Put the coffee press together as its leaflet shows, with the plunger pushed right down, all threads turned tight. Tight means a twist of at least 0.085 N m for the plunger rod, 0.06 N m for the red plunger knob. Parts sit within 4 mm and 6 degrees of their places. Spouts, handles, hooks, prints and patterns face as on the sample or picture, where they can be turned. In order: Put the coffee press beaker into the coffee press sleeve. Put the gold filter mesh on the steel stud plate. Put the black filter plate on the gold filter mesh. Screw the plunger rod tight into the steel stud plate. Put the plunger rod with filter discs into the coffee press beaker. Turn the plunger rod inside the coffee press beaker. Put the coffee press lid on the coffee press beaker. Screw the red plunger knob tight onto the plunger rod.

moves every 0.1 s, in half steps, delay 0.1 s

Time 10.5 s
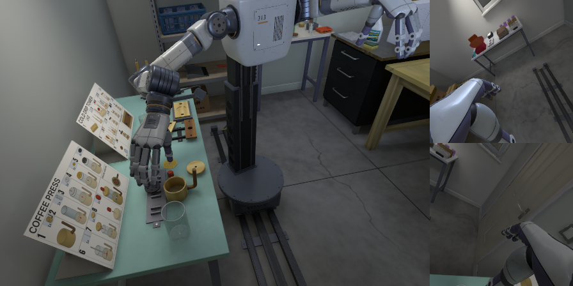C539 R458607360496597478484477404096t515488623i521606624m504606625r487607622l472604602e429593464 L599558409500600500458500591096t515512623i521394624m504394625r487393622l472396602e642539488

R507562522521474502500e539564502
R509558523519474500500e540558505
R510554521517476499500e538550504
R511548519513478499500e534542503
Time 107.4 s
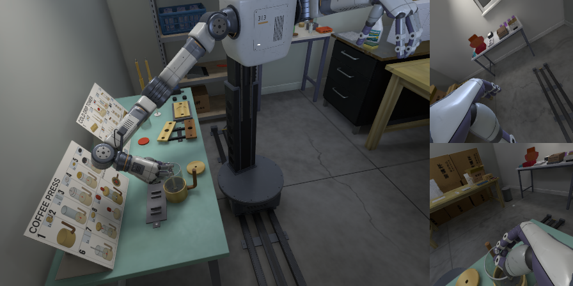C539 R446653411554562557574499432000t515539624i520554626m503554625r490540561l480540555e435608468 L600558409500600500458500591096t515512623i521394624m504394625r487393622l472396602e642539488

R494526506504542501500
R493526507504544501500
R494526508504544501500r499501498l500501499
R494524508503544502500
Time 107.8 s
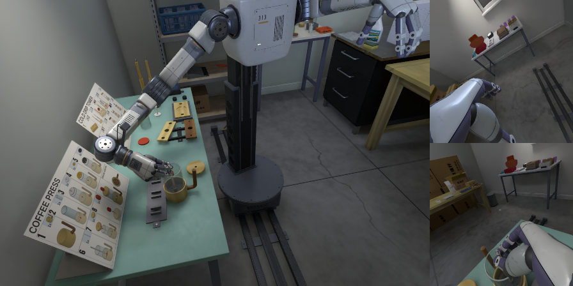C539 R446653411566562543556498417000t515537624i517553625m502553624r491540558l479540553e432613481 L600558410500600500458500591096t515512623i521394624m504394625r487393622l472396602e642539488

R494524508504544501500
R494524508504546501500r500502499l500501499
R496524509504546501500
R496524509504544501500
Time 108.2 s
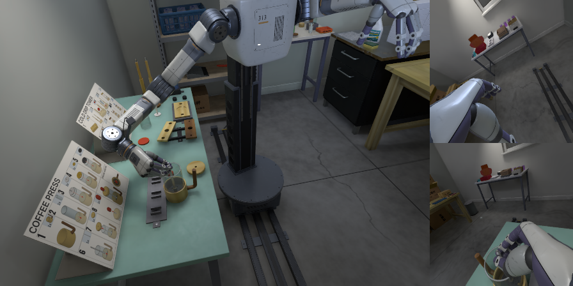C539 R446653411576562522530498405000t515538624i517552625m502553624r490541557l479541551e432619496 L600558409500600500458500591096t515512623i521394624m504394625r487393622l472396602e642539488

R496524509504544501500e519522577
R496524509506544499500
R498524511506544499500
R499524509506546499500
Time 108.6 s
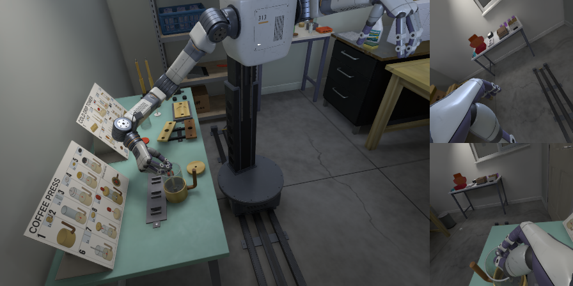C539 R445653412579562500501498400000t514538624i517552625m502553624r490542556l478541551e435623511 L600558409500600500458500591096t515512623i521394624m504394625r487393622l472396602e642539488

R499524509504546501500
R501524510504544501500
R501524510504544501500
R501524510504542498500
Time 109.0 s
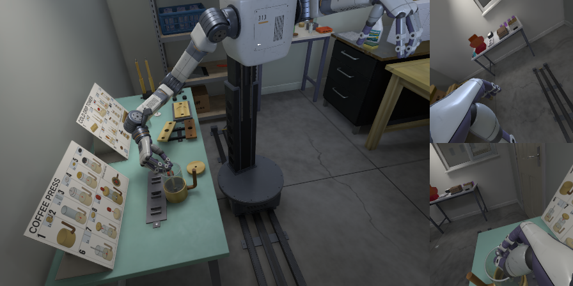C539 R445653412575562477472498404000t514538624i517552625m501553624r490542556l478541551e441626524 L600558409500600500458500591096t515512623i521394624m504394625r487393622l472396602e642539488

R500524507504528498500
hold
hold
R499524502
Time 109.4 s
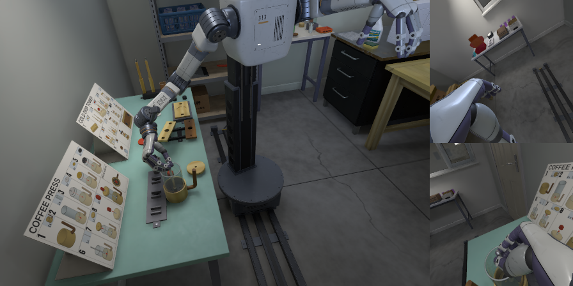C539 R445653412570561463454498411000t514538624i517553625m501553624r490542556l478541551e445628531 L600558409500600500458500591096t515512623i521394624m504394625r487393622l472396602e642539488

hold
Rt502518493i502489496m503492496
R499522502t500499500i500499500m500499500
R499516502t500498500i499502500m499502500
R499508502t500496500i499504500m498504500
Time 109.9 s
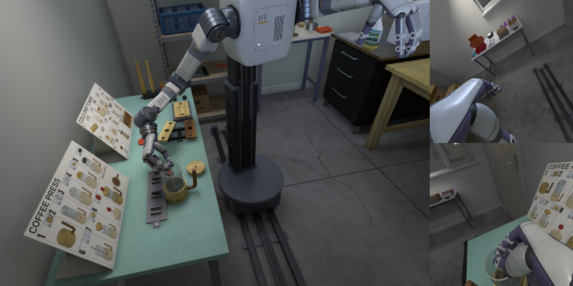C539 R445654412570561463454498411002t515536624i518553625m502553624r490542556l478541551e445628531 L600558409500600500458500591096t515512623i521394624m504394625r487393622l472396602e642539488

R500498500t499491500i499512500m499512501r500499502l500499501
R499494502t499491500i501513500m500516502r500497503l501497503
R500478500t500494500i503508500m503516502r500499506l500498505
R500458500t501499500i505503500m506511501r500500504
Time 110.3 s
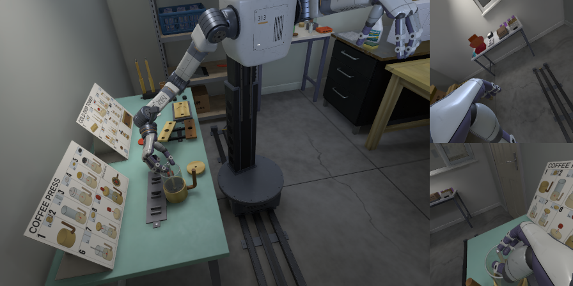C539 R445653413570562464454500411023t514527624i518565625m501566625r490540559l479539553e445627531 L599558409500600500458500591096t515512623i521394624m504394625r487393622l472396602e642539488

R500444500m504500500r500499503l500500502
R500444500i503500500m502495500r500500502l501500502
R502458501r500500502
R502476501r500500502
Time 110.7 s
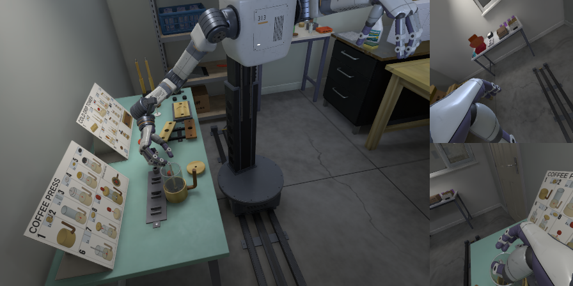C539 R445643413570562464454500411025t515527624i523566625m506568625r490540563l479539557e442625532 L599558409500600500458500591096t515512623i521394624m504394625r487393622l472396602e642539488

R500494500r500500502l500500502
Rr500500502
hold
hold
Re520520492
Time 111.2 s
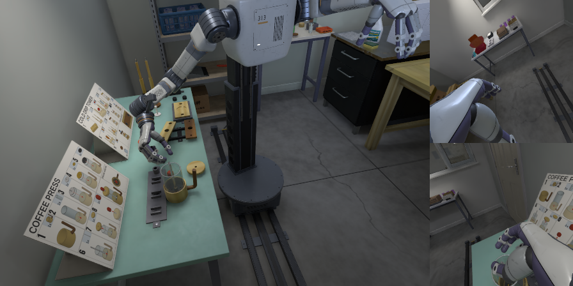C539 R445641413570562464454500411024t515527624i523566625m506566625r490540566l478539559e441624532 L599558409500600500458500591096t515512623i521394624m504394625r487393622l472396602e642539488

Re540538483
Re553548475
Re556546470
Re546536473
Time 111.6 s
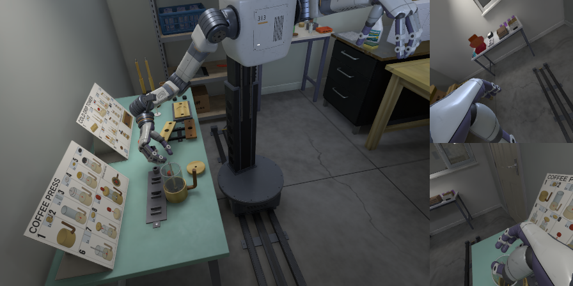C539 R445641413570561464454500411024t515527624i523566625m506566625r490540566l478539559e447630529 L599558409500600500458500591096t515512623i521394624m504394625r487393622l472396602e642539488

hold
hold
hold
R502476504501498503500t500496500i500504500m500504500
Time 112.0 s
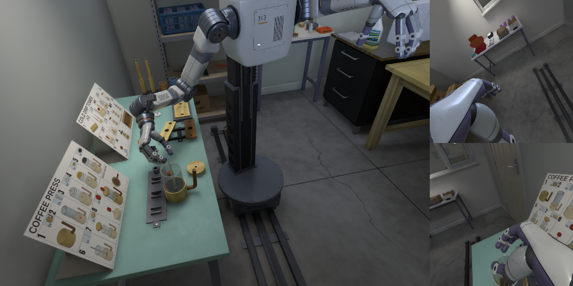C539 R445641413570562464454500411024t515527624i523566625m506566625r490540566l478539559e453634525 L599558409500600500458500591096t515512623i521394624m504394625r487393622l472396602e642539488

R506456506503494507500t500484500i500516500m500516500
R511460517507484514500t500473500i500527500m500527500
R517484525510476521500t500471500i500529500m500529500
R521504530510472525500
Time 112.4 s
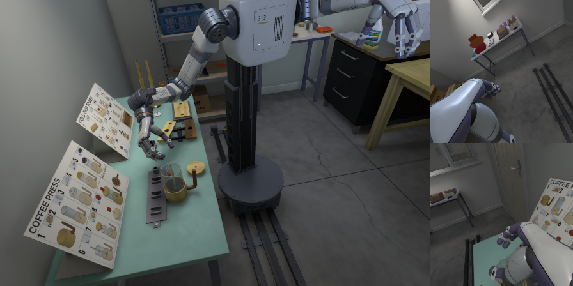C539 R446635414569565468458500409054t515512625i523582626m506582626r490540566l478539559e449632526 L599558409500600500458500591096t515512623i521394624m504394625r487393622l472396602e642539488

R522510531508472527500
R522512531507472526500
R522512531507472526500
R524514533504472527500
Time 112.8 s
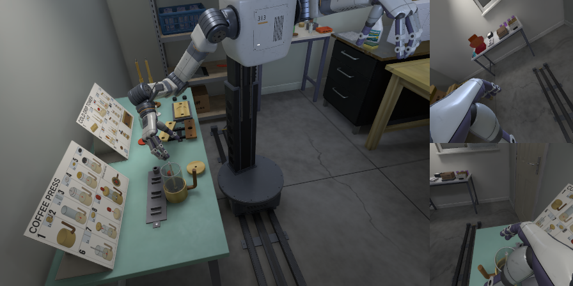C539 R450637421560579485476499403093t515493624i523601625m506601626r490540566l478539559e443627528 L599558409500600500458500591096t515512623i521394624m504394625r487393622l472396602e642539488

R524514533503472528500
R524512533501472527500
R522512531501472527500
R524514533501472527500
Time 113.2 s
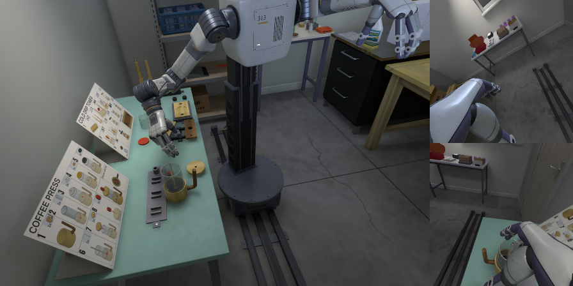C539 R454640428546589497495499400093t515493624i523601625m506601626r490540566l478539559e440623532 L599558409500600500458500591096t515512623i521394624m504394625r487393622l472396602e642539488

R524514533498472528500
R525512535496472528500
R525514535494472527500
R525514535494472527500
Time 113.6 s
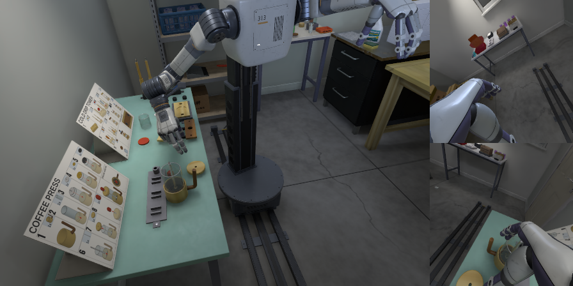C539 R458643435528596503515499401093t515493624i523601625m506601626r490540566l478539559e438619536 L599558409500600500458500591096t515512623i521394624m504394625r487393622l472396602e642539488

R525518535492472526500
R523536534492472526500
R521558533492474523500
R515584524493480517500e535510538
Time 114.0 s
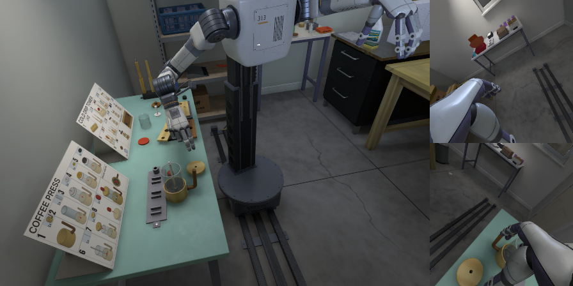C539 R462647442509600502533498406093t515493624i523601625m506601626r490540566l478539559e439617542 L599558409500600500458500591096t515512623i521394624m504394625r487393622l472396602e642539488

R509602515496490509500
R504612505498496503500
R502610501
R500590500
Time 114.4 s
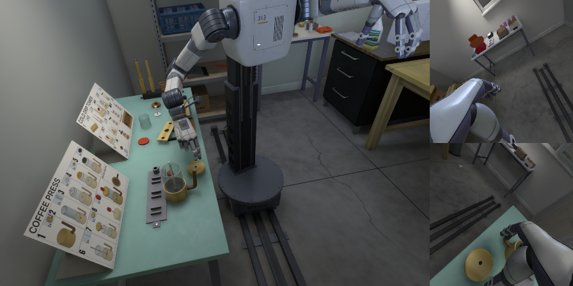C539 R464666445501600499542499409093t515493624i523601625m506601626r490540566l478539559e445619548 L599558409500600500458500591096t515512623i521394624m504394625r487393622l472396602e642539488

R499566502
R500534500
hold
hold
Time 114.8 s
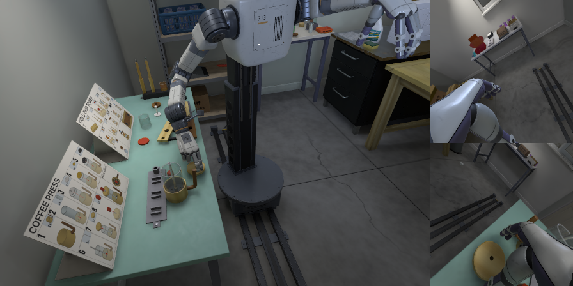C539 R464680445501600498542498409093t515493624i523601625m506601626r490540566l478539559e449622547 L599558409500600500458500591096t515512623i521394624m504394625r487393622l472396602e642539488

hold
R500520500
R499542502
R499546502
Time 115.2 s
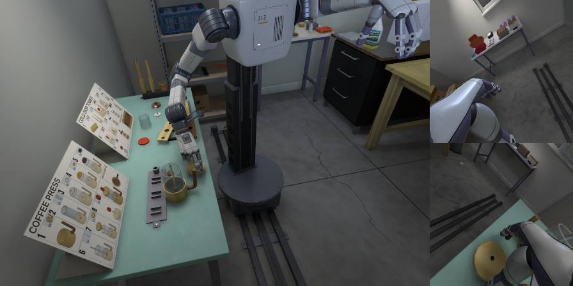C539 R464681445501600498542498409093t515493624i523601625m506601626r490540566l478539559e449622547 L599558409500600500458500591096t515512623i521394624m504394625r487393622l472396602e642539488

R500536500
R501518498
hold
R500500500
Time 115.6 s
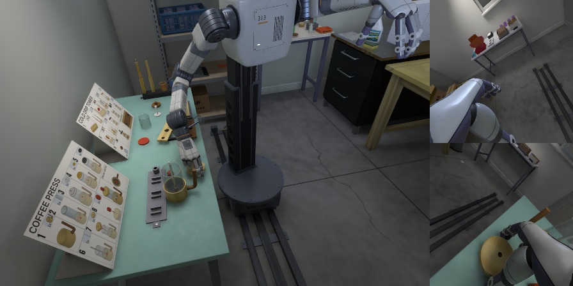C539 R464689445501600498542498409093t515493624i523601625m506601626r490540566l478539559e450624546 L599558409500600500458500591096t515512623i521394624m504394625r487393622l472396602e642539488

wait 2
Rt500505500i500495500m500496500
hold
Ri500495500m500496500
Rt500504500i500495500m500496500
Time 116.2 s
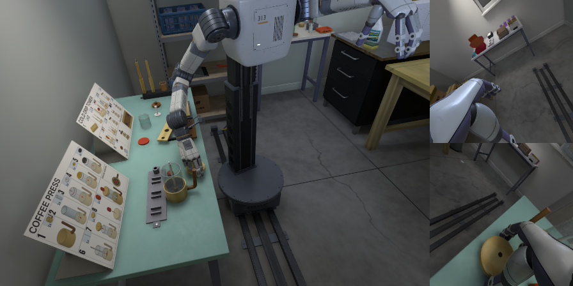C539 R464689445501600498542498409084t515497625i523596625m506598626r490540566l478539559e450624546 L599558409500600500458500591096t515512623i521394624m504394625r487393622l472396602e642539488

Rt500504500i500495500m500495500
Rt500504500i500495500m500495500
Rt500499500i501500500m500495500
Rm500495500
Rt500508501i500496501m500498500r500500499
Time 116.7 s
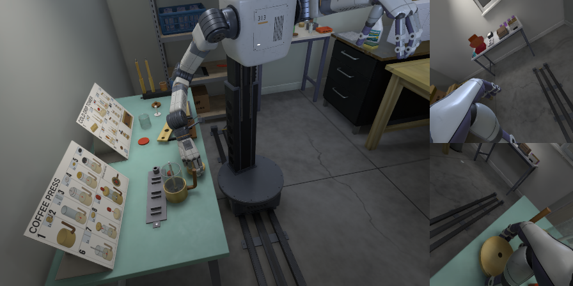C539 R464689445501600498542498409077t515499624i524592625m506592626r490540566l478539559e450624546 L599558409500600500458500591096t515512623i521394624m504394625r487393622l472396602e642539488

Rt501518501i499492501m500496500r500500497l501501498
Rt501525500i499489500m500492499
Rt501522500m500491499r500500497l501500497
R500486500r500500497l500500498
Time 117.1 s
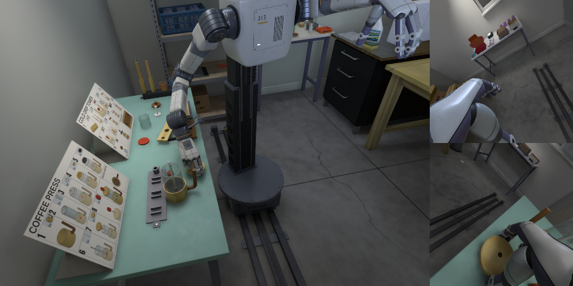C539 R464689445501600498542498409074t515502625i524591626m506592626r490540564l479540557e450624546 L599558409500600500458500591096t515512623i521394624m504394625r487393622l472396602e642539488

R500460500m500491499r500500497l500500498e498496506
R500428500r500500497l500500498
R500402500
R500388500r500501497l500501498
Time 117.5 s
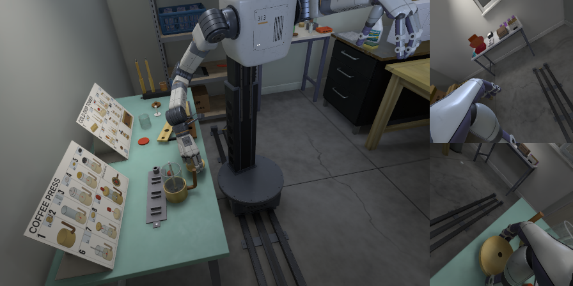C539 R464682445501600498542498409074t515502625i524591625m506591625r490540560l479540555e449623548 L599558409500600500458500591096t515512623i521394624m504394625r487393622l472396602e642539488

R498382499
R495386489
R489390476r499501499l500501498
R478402457e449488440
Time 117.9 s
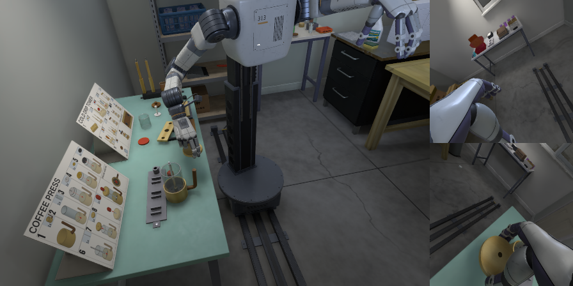C539 R464659445501600498542498409074t515502625i524591625m506591625r490541558l479541553e442617547 L599558409500600500458500591096t515512623i521394624m504394625r487393622l472396602e642539488

R466418435e447492417
R455434415r500501499
R450448405
R450462402
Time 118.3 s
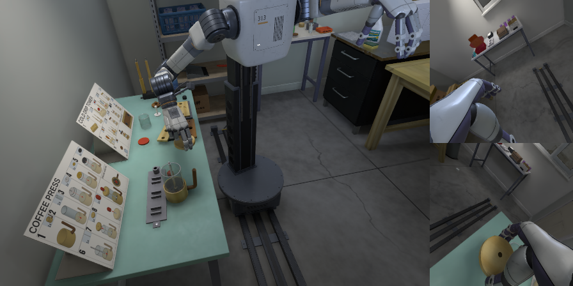C539 R458642433501600498542498409074t515502625i524591625m506591625r490542557l478541551e432615533 L599558409500600500458500591096t515512623i521394624m504394625r487393622l472396602e642539488

R450470405
R460490423
R474518452
R488532478
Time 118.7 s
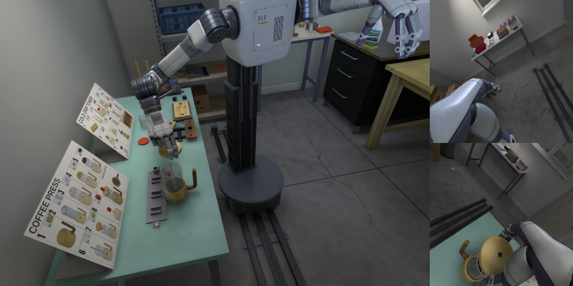C539 R448636415501600499542498409074t515502625i524591625m506591625r490542556l478541551e425611514 L599558408500600500458500591096t515512623i521394624m504394625r487393622l472396602e642539488

R496522495
hold
hold
hold
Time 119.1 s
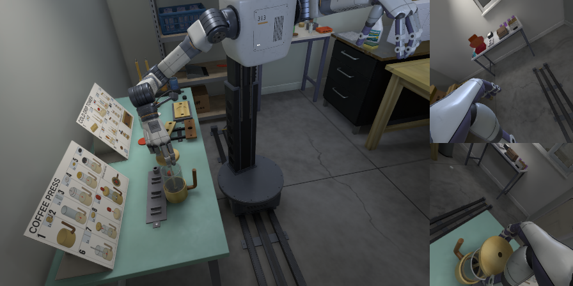C539 R447641412501600499542498409074t515502625i524591625m506591625r490542556l478541551e425612512 L599558409500600500458500591096t515512623i521394624m504394625r487393622l472396602e642539488

R499510502
R501518503
R499520502t500521499r500501499
R499512497
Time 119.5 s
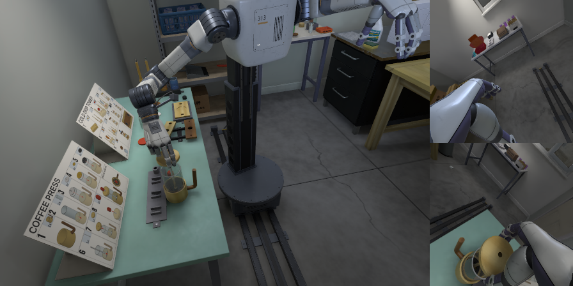C539 R447642412501600499542498409074t515502625i524591625m506591625r490542556l478541551e426612513 L599558409500600500458500591096t515512623i521394624m504394625r487393622l472396602e642539488

R498512496
R499516497
R500522500
R500526500
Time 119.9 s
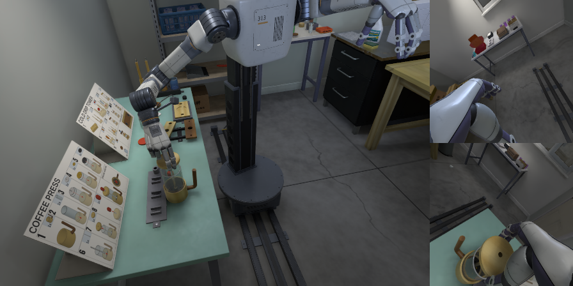C539 R446645412501600499542498409074t514502624i524591625m506591625r490543556l478541551e426613513 L599558409500600500458500591096t515512623i521394624m504394625r487393622l472396602e642539488

R499530502
R497532501
R498530499
R501524498
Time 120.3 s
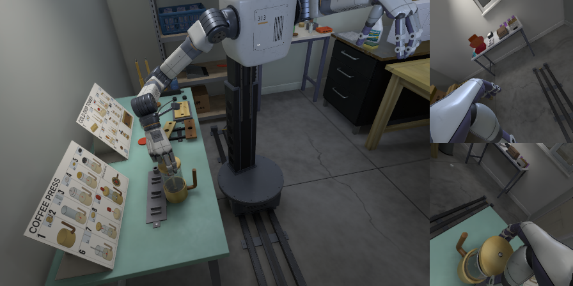C539 R446651412501600499542498409074t514502624i524591625m506591625r490543556l478541551e427615514 L599558409500600500458500591096t515512623i521394624m504394625r487393622l472396602e642539488

R500520500
R500516500
R500510500
hold
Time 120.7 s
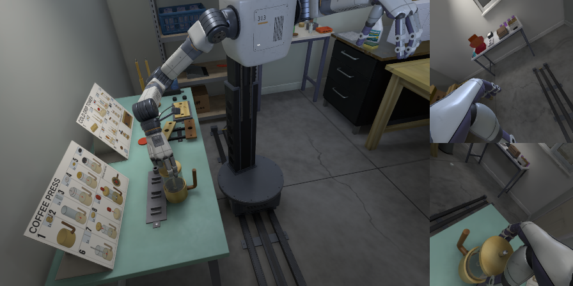C539 R446655412501600498542498409074t514502624i524591625m506591625r490543556l478541551e428616514 L599558409500600500458500591096t515512623i521394624m504394625r487393622l472396602e642539488

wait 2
R499504502t501510501i500495501m500495500
R499500502t500501500i500500501m500500501
Rt500498500i500502500m500502500
R500496500t500496500i500504500m500504500
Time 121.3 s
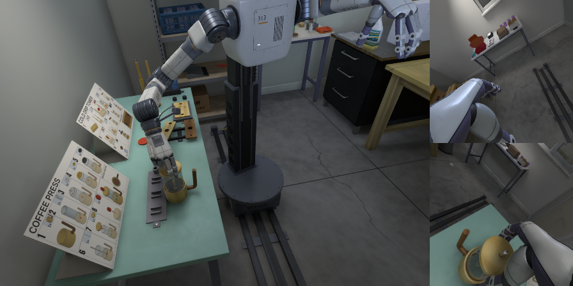C539 R446655412501600498542498409076t514501624i524592626m506593626r490543556l478541551e428616514 L599558409500600500458500591096t515512623i521394624m504394625r487393622l472396602e642539488

R502476501t500492500i500508499m500508499r500499502l500499501
R500452500m500507500r500497503l501497503
R500442500t501497500m500504500r500498506l501498505
R500448500r500499504
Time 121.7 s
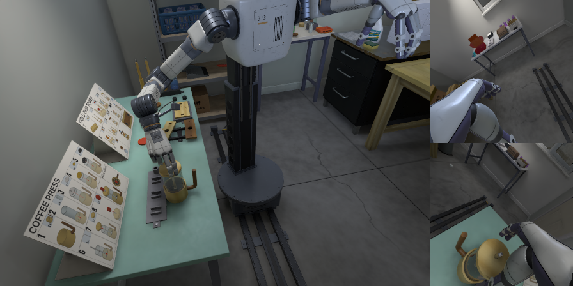C539 R446649412501600498542498409092t514493624i524600625m506600625r490541558l479539553e427615514 L599558409500600500458500591096t515512623i521394624m504394625r487393622l472396602e642539488

R500468500l500500502
Rr500500502l500501503
hold
Rr500500502l500500503
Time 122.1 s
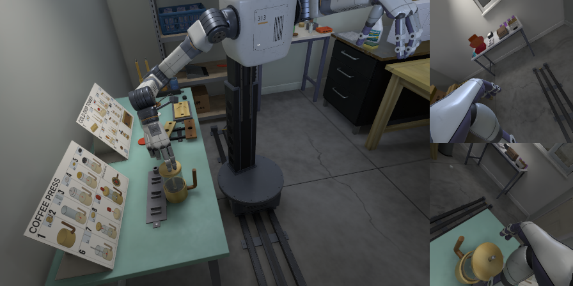C539 R446644412501600498542498409092t515493624i524600625m506601625r490540562l478539557e426613513 L599558409500600500458500591096t515512623i521394624m504394625r487393622l472396602e642539488

Rr500500502
Rr500500502e509512497
Rr500500502e529536493
Re548556486
Re555562481
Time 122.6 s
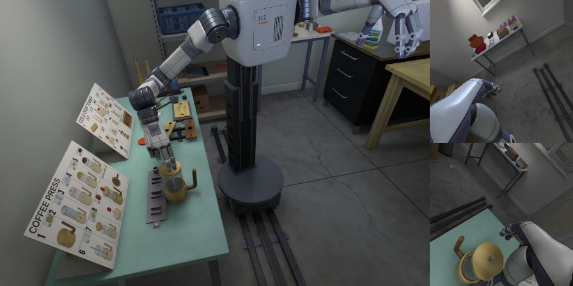C539 R446644412501600498542498409092t515493624i524600625m506601625r490540565l478539559e428615512 L599558409500600500458500591096t515512623i521394624m504394625r487393622l472396602e642539488

Re559558476
Re561554473
Re553542475
hold
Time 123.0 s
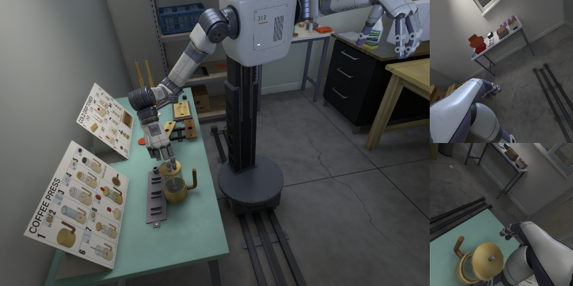C539 R446644412501600498542498409092t515493624i524600625m506601625r490540566l478539559e440627508 L599558409500600500458500591096t515512623i521394624m504394625r487393622l472396602e642539488

hold
hold
R498476506500498500500t500509500i499489500m500491500
R495458516500496500500t500512500i499486500m500488500
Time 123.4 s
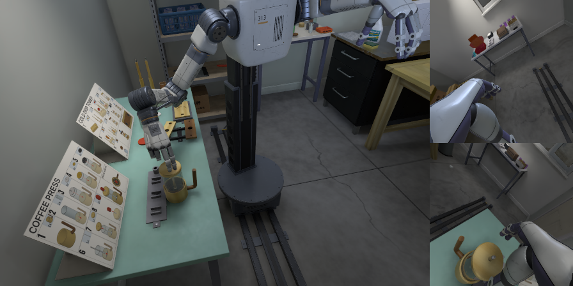C539 R446644412501600498542498409092t515493624i524600625m506601625r490540566l478539559e443630506 L599558409500600500458500591096t515512623i521394624m504394625r487393622l472396602e642539488

R483466548502486501500t500511500i500487500m500488500
R471496581502478501500t500510499i500487500m500488500e495496554
R462518602502472501500t500511500i500487500m500488500e505500575
R462530602502470501500t500511500i500490500m500488500
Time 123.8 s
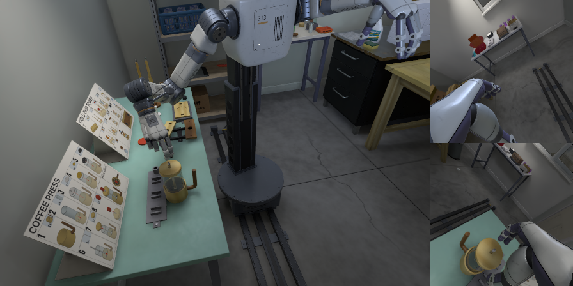C539 R443639420500600499550499413063t515507625i524584625m506586625r490540566l478539559e441628511 L599558408500600500458500591096t515512623i521394624m504394625r487393622l472396602e642539488

R469552580502476501500t500510500m500495500
R480578556503484499500t500503500m500496500
R490598527503492499500t500503500
R496610509t500502500i500498500m500497500
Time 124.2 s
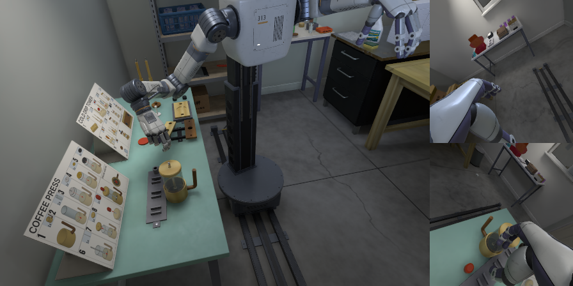C539 R437648437500600499563499422041t515519624i524574625m506576625r490540566l478539559e444628525 L599558409500600500458500591096t515512623i521394624m504394625r487393622l472396602e642539488

R499614502t501512498i499493499m500493498r500500498l501500498
R500608500t500505499i500498500m500497499r499500500l501500500
R501588498t500498500i500502500m500502500r500500501e530520498
R501564498t499494501m500504501
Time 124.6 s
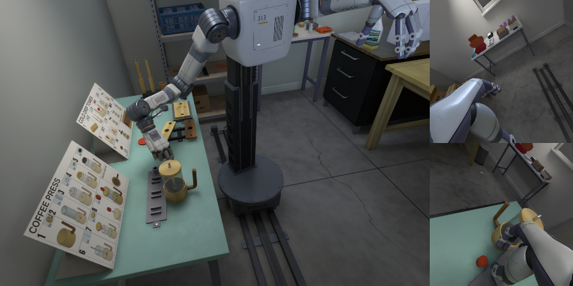C539 R436670438500600501564500423028t516526623i523569625m506570624r490540565l479539558e450632528 L599558409500600500458500591096t515512623i521394624m504394625r487393622l472396602e642539488

R500534500
R500512500
hold
hold
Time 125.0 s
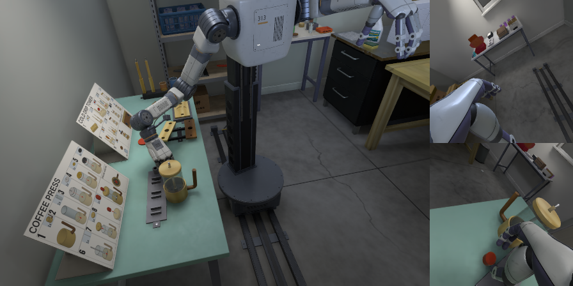C539 R436679438500600501564500423037t515521624i523573625m506573625r490540566l479539559e453634527 L599558409500600500458500591096t515512623i521394624m504394625r487393622l472396602e642539488

hold
R499518502
R499536502
R500544500
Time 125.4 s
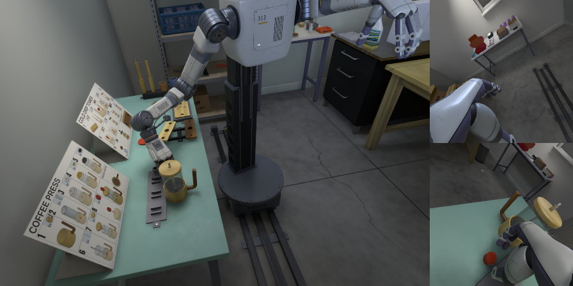C539 R436681438500600501564500423038t515520624i523573625m506573625r490540566l479539559e453634527 L599558409500600500458500591096t515512623i521394624m504394625r487393622l472396602e642539488

R500540500
R500532500
R500524500
R500512500
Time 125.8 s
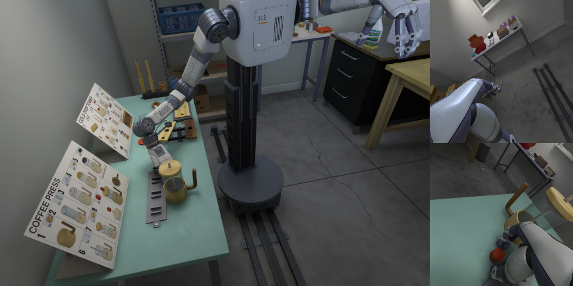C539 R436688438500600501564500423038t515520624i523573625m506573625r490540566l479539559e454635526 L599558409500600500458500591096t515512623i521394624m504394625r487393622l472396602e642539488

hold
hold
Rt500506500i500496500m500495500
hold
Ri500496500m500495500
